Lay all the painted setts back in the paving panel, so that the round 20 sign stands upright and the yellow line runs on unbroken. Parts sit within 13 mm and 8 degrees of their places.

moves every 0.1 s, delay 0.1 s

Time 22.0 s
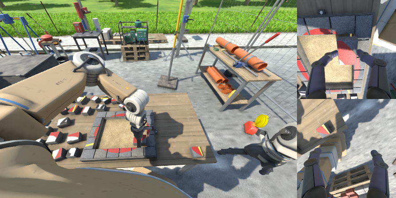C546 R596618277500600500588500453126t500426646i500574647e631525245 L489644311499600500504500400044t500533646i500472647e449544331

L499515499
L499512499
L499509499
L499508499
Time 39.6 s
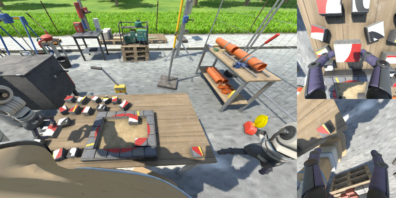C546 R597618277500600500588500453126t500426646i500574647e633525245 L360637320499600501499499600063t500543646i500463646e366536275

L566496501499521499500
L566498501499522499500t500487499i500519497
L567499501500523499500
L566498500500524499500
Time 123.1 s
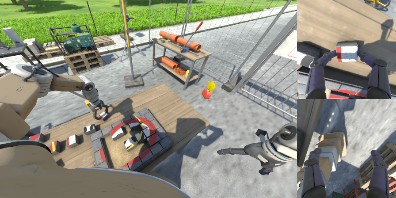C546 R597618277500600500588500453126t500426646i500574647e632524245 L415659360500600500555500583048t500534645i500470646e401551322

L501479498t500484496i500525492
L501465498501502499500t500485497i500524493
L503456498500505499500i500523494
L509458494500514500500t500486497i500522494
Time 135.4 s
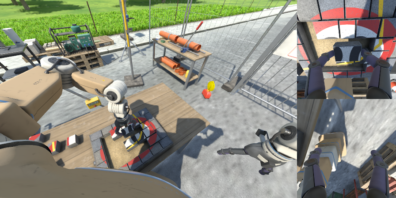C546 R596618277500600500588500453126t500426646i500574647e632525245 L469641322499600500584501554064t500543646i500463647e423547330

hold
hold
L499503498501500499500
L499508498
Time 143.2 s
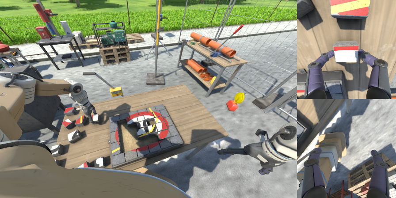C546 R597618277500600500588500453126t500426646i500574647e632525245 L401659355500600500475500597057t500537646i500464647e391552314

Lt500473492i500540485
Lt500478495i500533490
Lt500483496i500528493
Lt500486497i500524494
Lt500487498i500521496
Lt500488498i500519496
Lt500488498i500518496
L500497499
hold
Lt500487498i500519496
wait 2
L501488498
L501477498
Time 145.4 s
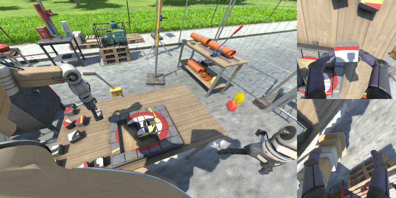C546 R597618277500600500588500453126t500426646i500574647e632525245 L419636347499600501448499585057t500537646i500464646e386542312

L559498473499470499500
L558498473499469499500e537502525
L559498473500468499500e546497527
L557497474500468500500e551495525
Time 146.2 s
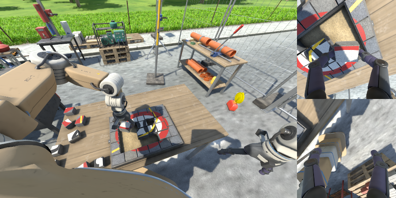C546 R596618277500600500588500453126t500426646i500574647e632525245 L469636326500600501401499512057t500537646i500464646e423542331

L554503475500476500500
L547506478500481500500
L534508483500486499500
L520508490500492499500
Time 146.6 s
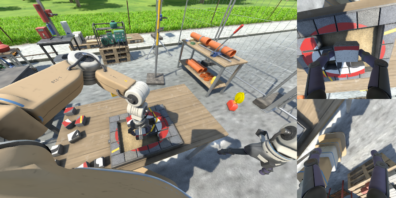C546 R596618277500600500588500453126t500426646i500574647e631525245 L492638316499600500403499477057t500537646i500464646e448544331

L508505495500497499500
L502500498500499499500
hold
hold
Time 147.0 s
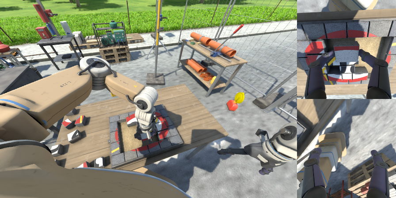C546 R596618277500600500588500453126t500426646i500574647e631525245 L498641313500600500405500470057t500537646i500464646e454548329

hold
hold
L497499500
hold
L497499500
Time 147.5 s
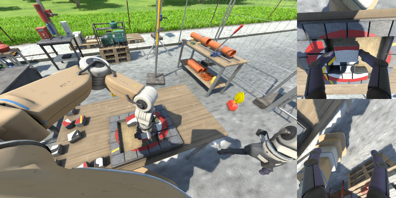C546 R596618277500600500588500453126t500426646i500574647e631525245 L498641313500600500405500470057t500537646i500464646e454548329

hold
hold
L498502499
L498508499
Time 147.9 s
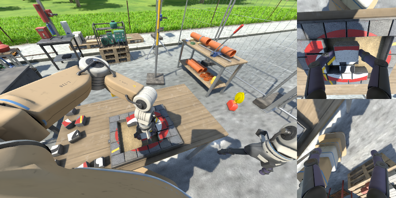C546 R596618277500600500588500453126t500426646i500574647e631525245 L498641313500600500405500470057t500537646i500464646e453548330

L498514499
L498518499
L499518499
L499515499
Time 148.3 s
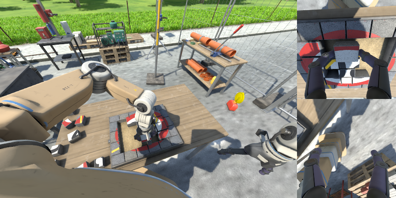C546 R596618277500600500588500453126t500426646i500574647e631525245 L497648313500600500405500470057t500537646i500464646e454552329

L499512499
L499508499e502505498
L498506499e502502499
L498503500
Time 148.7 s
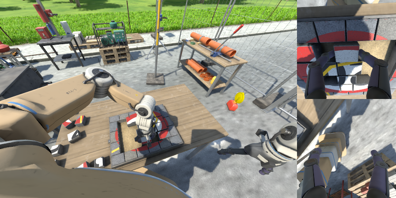C546 R596618277500600500588500453126t500426646i500574647e631525245 L497654313500600500405500470057t500537646i500464646e454556327

hold
L499499499
L499499499
hold
Lt500491499i500514498
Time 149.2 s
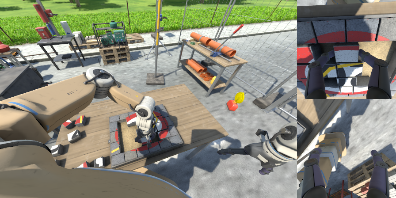C546 R596618277500600500588500453126t500426646i500574647e631525245 L497655313500600500405500470057t500537646i500464647e454557327

Lt500497500i500505500
L498497499t500501500i500499500
L498491499t500503500i500497500
L498483500t500505500i500496500
L496474500500501500500t500516500i500483500
L489468500500504500500t500516500i500483500
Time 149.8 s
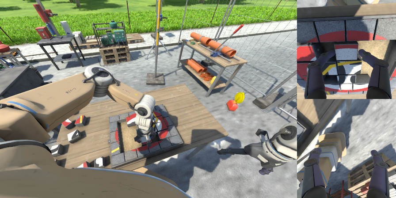C546 R596618277500600500588500453126t500426646i500574647e631525245 L497652313500600500405500470063t500541646i500461647e454554328

L473470501500508500500i500488499
L456477503500511500500
L444486503499514500500t500501500e448483506
L439494503499516501500
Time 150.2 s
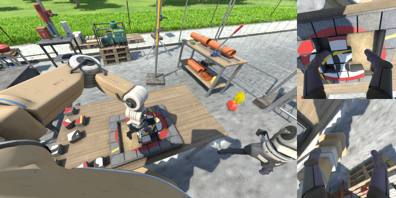C546 R596618277500600500588500453126t500426646i500574647e631525245 L486640314501600501402501481094t500556646i500445647e442546332

L439498503500517501500
L438499504500518500500
L437499504500519500500
L436499504500520501500
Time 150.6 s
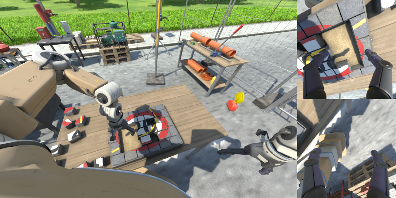C546 R596618277500600500588500453126t500426646i500574647e632525245 L461639316501600500400501506095t500556646i500445646e416543329

L437499504500521501500
L437499504500521501500
L438499504500520501500
L437499503501520501500
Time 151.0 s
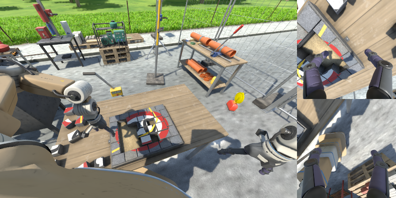C546 R597618277500600500588500453126t500426646i500574647e632525245 L434639318501600500406501535095t500556646i500445646e388541314

L438499503501520501500
L438499504500520501500
L438501504500519501500
L439504503501517501500
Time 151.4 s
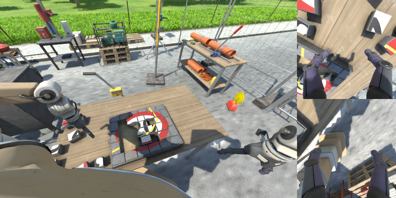C546 R597618277500600500588500453126t500426646i500574647e632525245 L407639320501600499420501560095t500556646i500445646e371541292

L444509502501515501500e493503477
L451514503501513501500e497504489
L468515502501509501500e500501501
L482514500500505501500
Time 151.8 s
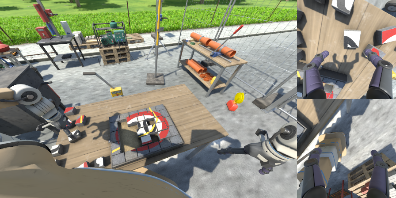C546 R597618277500600500588500453126t500426646i500574647e632525245 L383643322501600499436501576095t500556646i500445646e367542281

L493508499
L498501500501501501500
hold
hold
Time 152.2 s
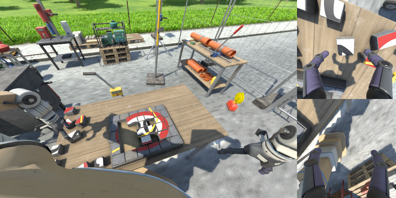C546 R597618277500600500588500453126t500426646i500574647e632525245 L378648322500600499439501579095t500556646i500445646e368542282

hold
hold
L502499498
L503498498
L503498498
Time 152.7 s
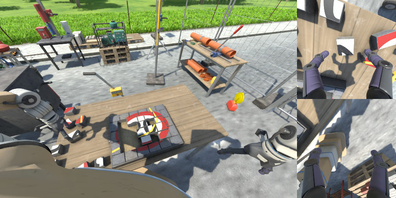C546 R597618277500600500588500453126t500426646i500574647e632525245 L378648322500600500439500580095t500556646i500445646e368542282

hold
hold
L500507498t500497500i500503500
L499516498t500487500i500513500
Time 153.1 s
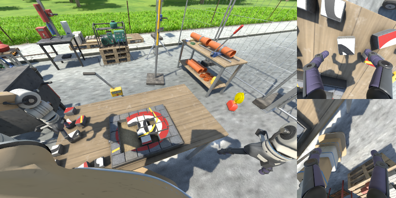C546 R597618277500600500588500453126t500426646i500574647e632525245 L379648322500600500439500580095t500556646i500445646e367542282

L499520499
L500519499i500513500
L501515499t500496499i500512500
L501509498t500497500i500505500
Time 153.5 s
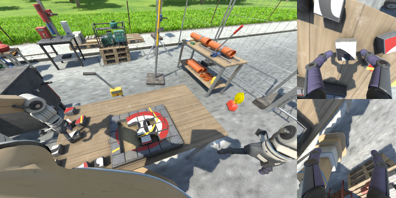C546 R597618277500600500588500453126t500426646i500574647e632525245 L378656322500600499439500580070t500544646i500457646e370543288

L500504499t500495500i500505500
L500500499t500500501i500501500
Lt500493499i500513498
L501498499t500482496i500529492
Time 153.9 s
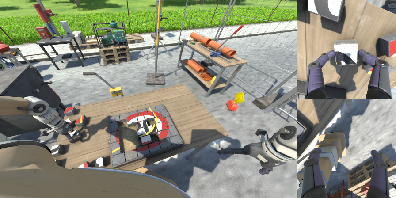C546 R597618277500600500588500453126t500426646i500574647e632525245 L378659321500600500439500580060t500540646i500463646e371543290

Lt500471492i500543484
Li500539484
Lt500481495i500530490
Lt500484497i500526493
L501496499t500487497i500522494
L501488499t500487498i500521495
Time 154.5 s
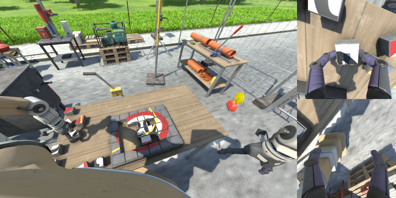C546 R597618277500600500588500453126t500426646i500574647e632525245 L378659321500600500439500580052t500537645i500468646e371543290

L501477499
L501462498501501500500
L505453498i500521494
L519455498500502500500
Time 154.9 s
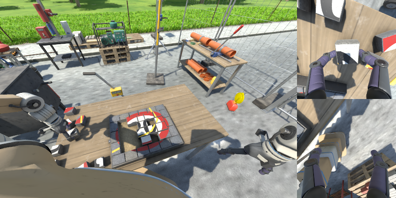C546 R597618277500600500588500453126t500426646i500574647e633525245 L379651321500600500440500580052t500537646i500468646e368542283

L536465499499503500500
L552478499499505500500
L562489499500506500500
L566495498500507499500
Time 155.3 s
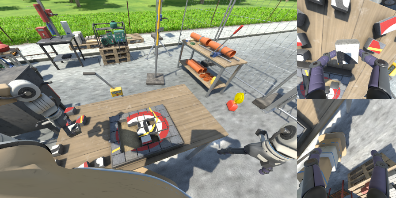C546 R597618278500600500588500453126t500426646i500574647e632525245 L393636321500600500444499583052t500537646i500468646e368541282

L566498497499507499500
L567498497499507499500i500520495
L567498497500508499500e545499557
L566497497500508499500
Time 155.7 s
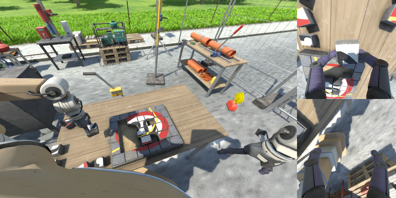C546 R597618277500600500588500453126t500426646i500574647e632525245 L421636321500600500453499588052t500537646i500468646e378541302

L567497497500507499500
L567498497500507499500
L564499497500506500500
L562502497499506500500
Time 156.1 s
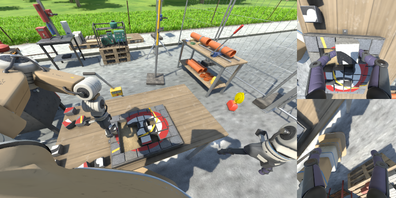C546 R597618277500600500588500453126t500426646i500574647e632525245 L449636321500600501463499593052t500537646i500468646e402542324

L556505497500505499500
L541508498500503499500e542506508
L524508499500502499500t500487498i500519495
L511505499
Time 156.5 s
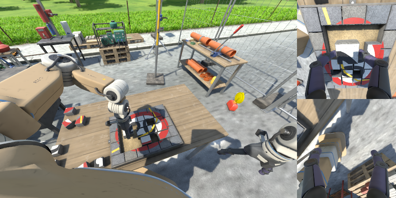C546 R596618277500600500588500453126t500426646i500574647e631525245 L472639320499600500469500595052t500537646i500468646e426545331

hold
hold
hold
hold
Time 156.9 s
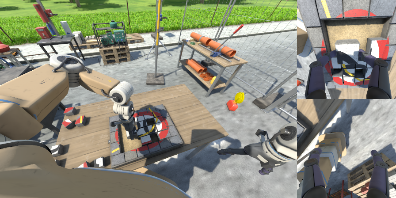C546 R596618277500600500588500453126t500426646i500574647e632525245 L475641320500600500470500595053t500537646i500468646e430546331

hold
L498498500
hold
hold
L499497499
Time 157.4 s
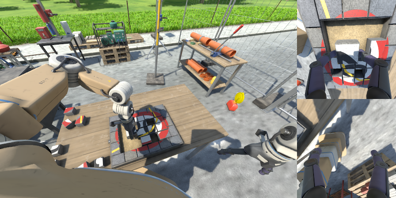C546 R596618277500600500588500453126t500426646i500574647e632525245 L475641320500600500470500595053t500537646i500468646e429546331

hold
hold
L499503499
L498509500
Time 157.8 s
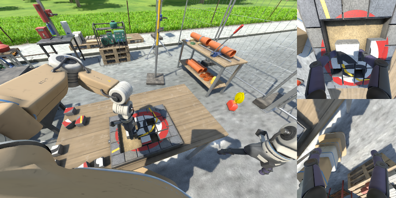C546 R596618277500600500588500453126t500426646i500574647e632525245 L475641320500600500470500595053t500537646i500468646e429546331

L498514500
L499518500
L500518499
L500516499501500500500
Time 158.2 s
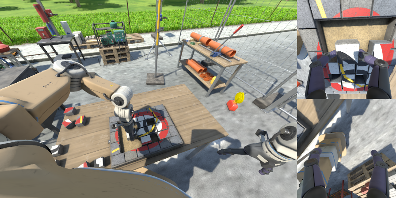C546 R596618277500600500588500453126t500426646i500574647e632525245 L474649320500600500470500595053t500537646i500468646e429551331

L499512499
L499508499
L499506499
L499503499
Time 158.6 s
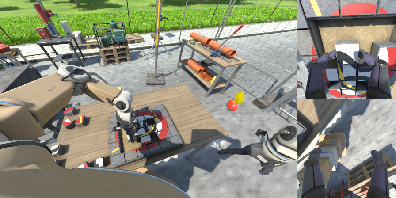C546 R596618277500600500588500453126t500426646i500574647e632525245 L474655320500600500470499595053t500537646i500468646e430555330

L500500499
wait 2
Lt500494499i500510498
L500496499t500499500i500501500
L499490499t500502500i500498500
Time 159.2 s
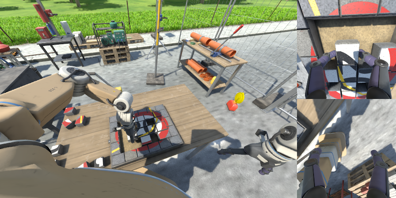C546 R596618277500600500588500453126t500426646i500574647e632525245 L474656320500600501470499595053t500538646i500468646e430556330

L498482499t500504500i500496500
L495472499499503500500t500510500i500487500
L487466499499507500500t500517500i500479500
L469469499500512500500t500512500i500483500e470474499
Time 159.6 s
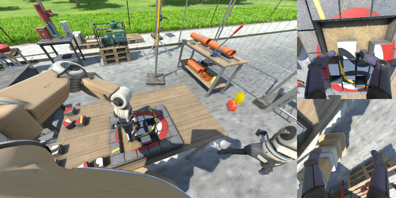C546 R596618277500600500588500453126t500426646i500574647e632525245 L473647320500600500473500596070t500546646i500459647e428552331

L450478498500516500500
L440488496500520500500
L436495495500523501500
L435498493500525501500
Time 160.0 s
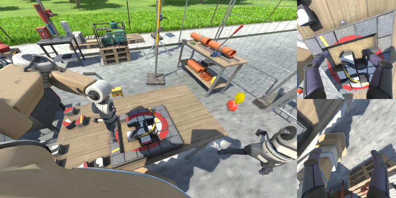C546 R596618277500600500588500453126t500426646i500574647e632525245 L452639320501600501499499600092t500555646i500446647e408543327

L435499492500527501500
L435499491500528501500
L436499489500529501500
L434499487500530501500
